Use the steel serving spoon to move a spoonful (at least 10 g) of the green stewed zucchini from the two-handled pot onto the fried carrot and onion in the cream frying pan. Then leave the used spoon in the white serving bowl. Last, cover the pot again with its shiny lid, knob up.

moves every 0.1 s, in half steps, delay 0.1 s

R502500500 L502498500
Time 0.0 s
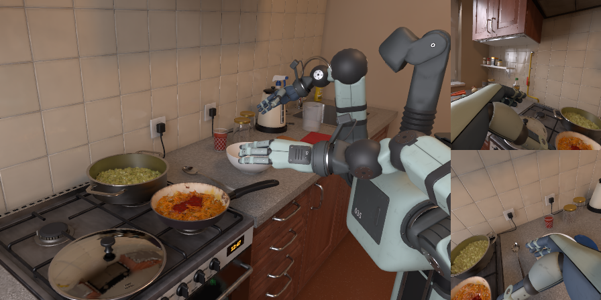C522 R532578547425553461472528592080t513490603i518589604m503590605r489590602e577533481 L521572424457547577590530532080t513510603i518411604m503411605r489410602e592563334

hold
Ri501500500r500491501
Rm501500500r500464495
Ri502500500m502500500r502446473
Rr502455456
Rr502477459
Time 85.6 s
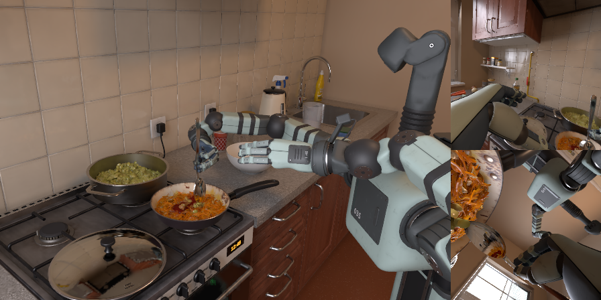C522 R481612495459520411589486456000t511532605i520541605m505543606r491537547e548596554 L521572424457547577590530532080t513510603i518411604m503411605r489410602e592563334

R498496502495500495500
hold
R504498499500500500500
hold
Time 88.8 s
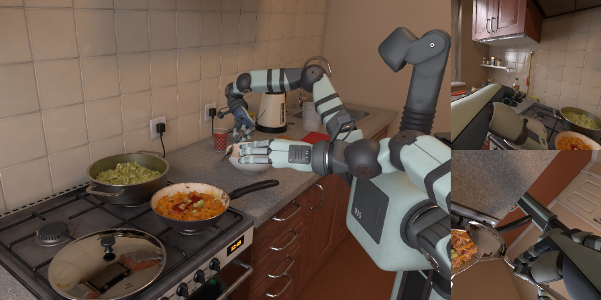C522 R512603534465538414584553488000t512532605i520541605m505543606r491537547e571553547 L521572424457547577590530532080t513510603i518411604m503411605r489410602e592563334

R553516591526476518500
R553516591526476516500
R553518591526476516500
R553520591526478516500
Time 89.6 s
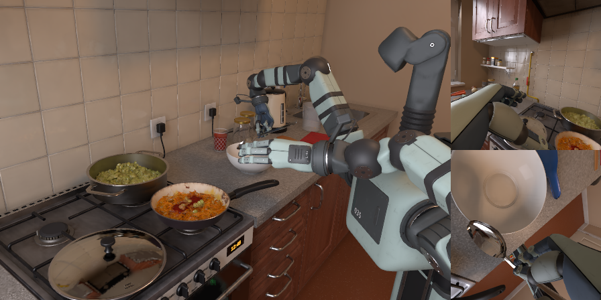C522 R535612576480562424564567538000t512532605i520542605m505543606r491537547e570547539 L521572424457547577590530532080t513510603i518411604m503411605r489410602e592563334

R544516571520482513500
R531510549515488510500
R518504527509494505500
R509500509
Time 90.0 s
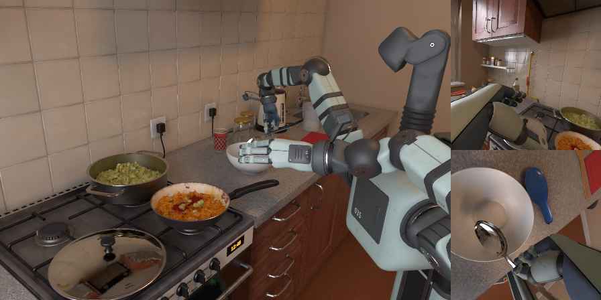C522 R541615588483568429555567550000t513532605i520543606m505542606r491537547e571548541 L521572424457547577590530532080t513510603i518411604m503411605r489410602e592563334

hold
Rm500495497
hold
hold
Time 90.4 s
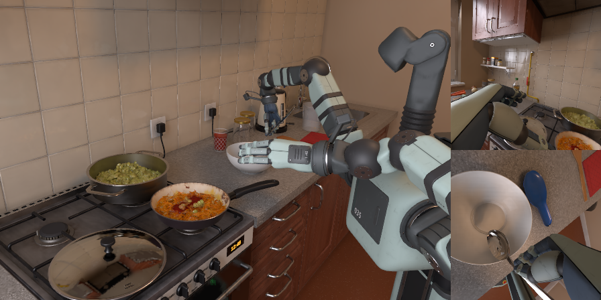C522 R541615589483569429554566551000t513535604i520541605m505540605r491537547e571548541 L521572424457547577590530532080t513510603i518411604m503411605r489410602e592563334

Rt501508497m500498499
R501498496
hold
R503498496
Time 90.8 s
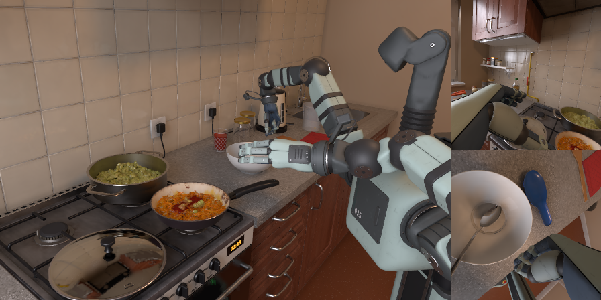C522 R541615588483569429555566551000t513536604i520541605m505539604r491537547e571548541 L521572424457547577590530532080t513510603i518411604m503411605r489410602e592563334

hold
hold
Rt500502499i499498499m500501500
Rr500499501
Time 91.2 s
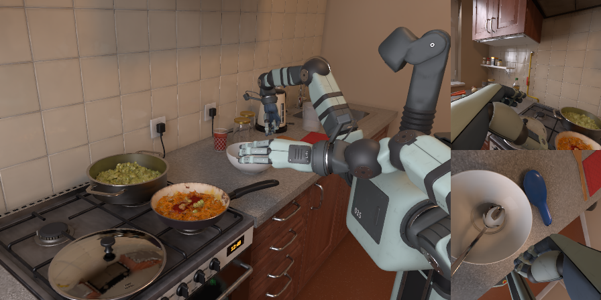C522 R541615588483569429555566551000t513536604i520541605m505539604r491537547e571548541 L521572424457547577590530532080t513510603i518411604m503411605r489410602e592563334

R499498494500498502500r500499502
R492494485501496506500r500499503
R483490469502492510500i500498499r500499502
R466484446505486517500r500499502
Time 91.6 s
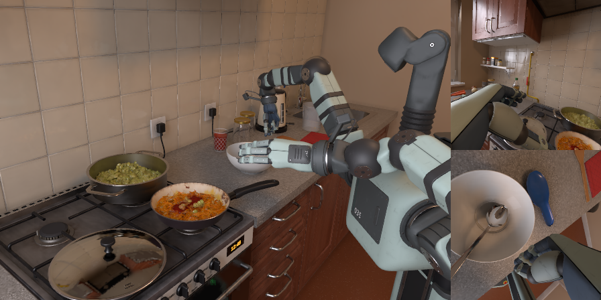C522 R540615586482568429552568553000t513535604i520542605m505540604r492535549e571547540 L521572424457547577590530532080t513510603i518411604m503411605r489410602e592563334

R452480430507480523500
R449476425508478528500
R447478423508478528500
R445480421506478529500
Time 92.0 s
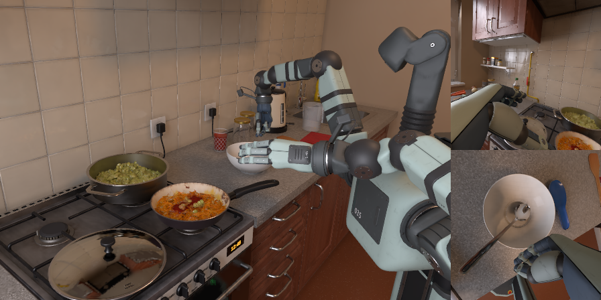C522 R530611572481569430531572562000t513535604i520542605m505540604r492535551e577540533 L521572424457547577590530532080t513510603i518411604m503411605r489410602e592563334

R442482418506478529500
R440486418506478529500t499501500i499499500m500501501r500500501e493484450
R440490416508476530500t499499500i500502500m500504501r500499503e482488447
R440496416507476531500t499496501i500505500m500507501r500499504e471492441
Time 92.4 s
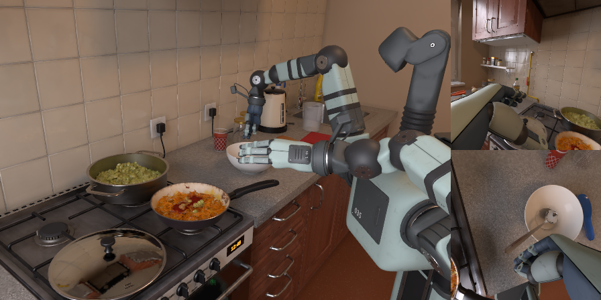C522 R516607554478567429505573568000t513535604i520543605m505541604r492535551e577535522 L521572424457547577590530532080t513510603i518411604m503411605r489410602e592563334

R440502418507476531500t499498501i500503500m500505501r500499504e461498437
R440508418506478529500t500495500i500505500m500506500e452506434
R440512418506478529500t500498500i500502500m500502500e448512433
R440514418505476531500t500495500i500505500m500505500e459512441
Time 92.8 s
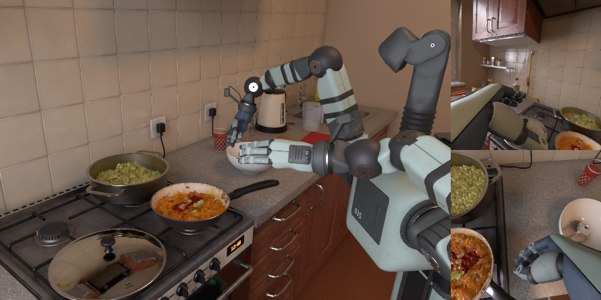C522 R503608536476566429478568570003t513532605i520547605m505547605r492533555e569535508 L521572424457547577590530532080t513510603i518411604m503411605r489410602e592563334

R440516418507476531500t500499500i500502500m500501500
R440518416507476531500t500496500i500504500m500504500
R440518418508476530500t500499500i500501500m500501500
R440518418508476530500t500495500i500504500m500505500
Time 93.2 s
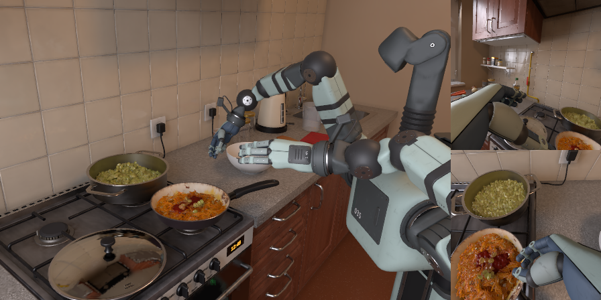C522 R489612516474564427449555566010t513528605i520551605m505551605r492533556e561538495 L521572424457547577590530532080t513510603i518411604m503411605r489410602e592563334

R438518418506476529500t500499500i500501500m500501500
R438518418505476531500t500496500i500504500m500504500
R438518418507476531500t500499500i500501500m500501500
R440518418508478530500t500495500i500505500m500504500
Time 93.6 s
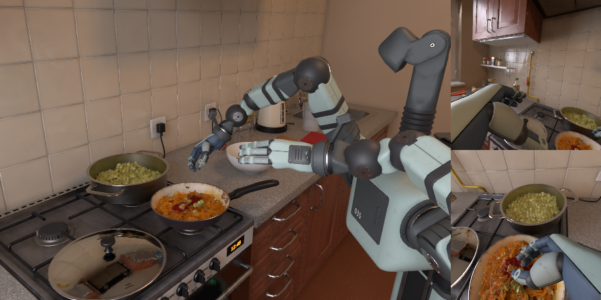C522 R477616500473561426430541559015t512525605i520553605m505554605r492533556e557541490 L521572424457547577590530532080t513510603i518411604m503411605r489410602e592563334

R440518416506478529500t500499500i500501500m500501500e461536466
R438518418505476531500t500496500i500504500m500504500
R438518418507476531500t500499500i500501500m500501500
R440518418508476530500t500495500i500504500m500505500
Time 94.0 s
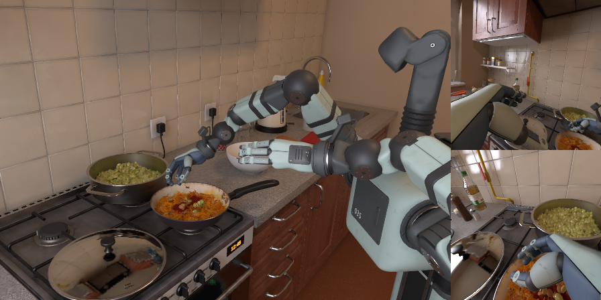C522 R464620482473559424414521547021t512522605i520557605m505557605r492533556e549548484 L521572424457547577590530532080t513510603i518411604m503411605r489410602e592563334

R440518416508476530500t500499500i500501500m500501500
R440518418506476529500t500496500i500504500m500504500e460544498
R438518418505478531500t500499500i500501500m500501500e459548502
R438518420505478531500t500496500i500504500m500504500e458558496
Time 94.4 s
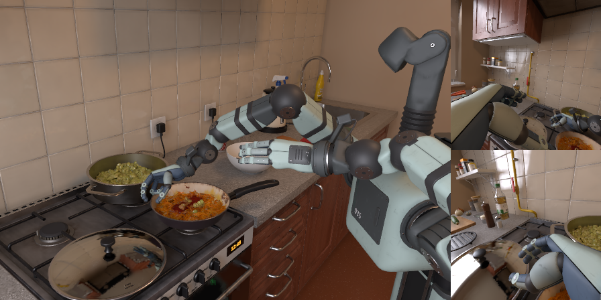C522 R449624462474557422405497530028t512519605i520560605m505560605r492533556e539559481 L521572424457547577590530532080t513510603i518411604m503411605r489410602e592563334

R440518418508476530500t500499500i500501500m500501500
R441516420506478527500t500496500i500504500m500504500
R447516425506480527500t500499500i500501500m500501500
R460512445505484521500t500495500i500504500m500504500
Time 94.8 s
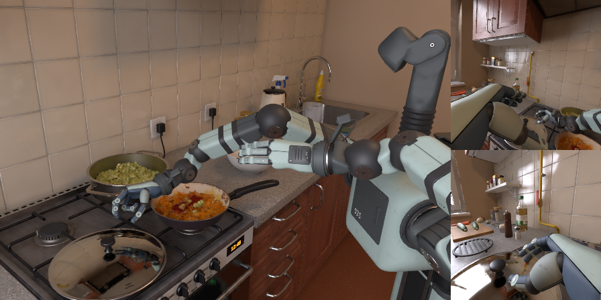C522 R438628447475555421404478515033t512517605i520563605m505563605r492533556e533569479 L521572424457547577590530532080t513510603i518411604m503411605r489410602e592563334

R475506468502490514500t501494500i500506500m500505500
R490500486m500505500
hold
Rt500498500i500501500
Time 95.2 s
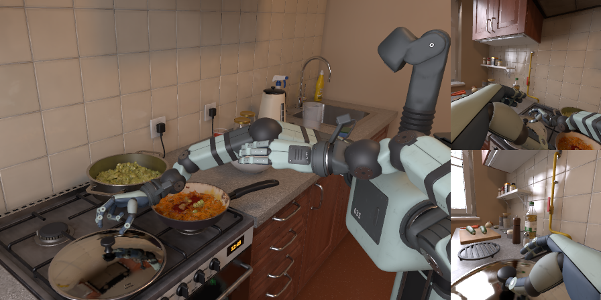C522 R433629440475554420405470509044t513511605i520568605m505568605r492533556e529579479 L521572424457547577590530532080t513510603i518411604m503411605r489410602e592563334

hold
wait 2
R501500504
R501500506
hold
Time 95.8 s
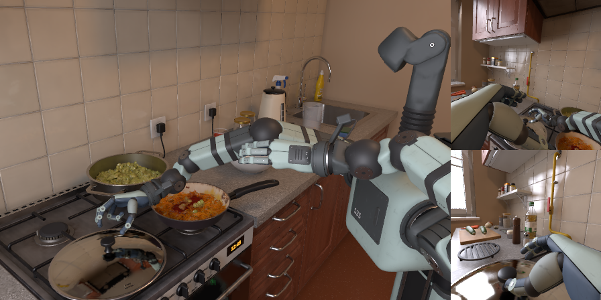C522 R433629440475554420405470509046t513510605i520569605m505569605r492533556e529579479 L521572424457547577590530532080t513510603i518411604m503411605r489410602e592563334

hold
hold
R502502498
R503508492t500501500i500499500m500499500
R502518484t500505500i500498500m500498500
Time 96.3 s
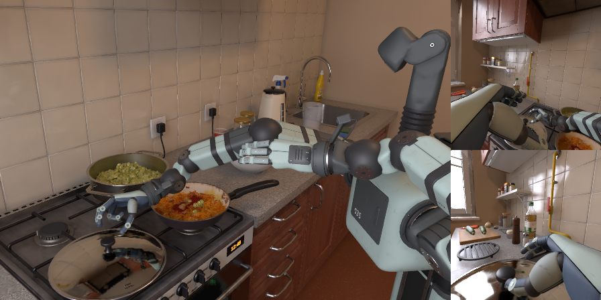C522 R433629441475554420405470509046t513510605i520569605m505569605r492533556e528579480 L521572424457547577590530532080t513510603i518411604m503411605r489410602e592563334

R503524478t500502500m500499500
R502528476t500504500i500498500m500498500
R502526476t500508499i499495500m500495499r500500498
R501520480t500501500i500499500m500499500r500501500
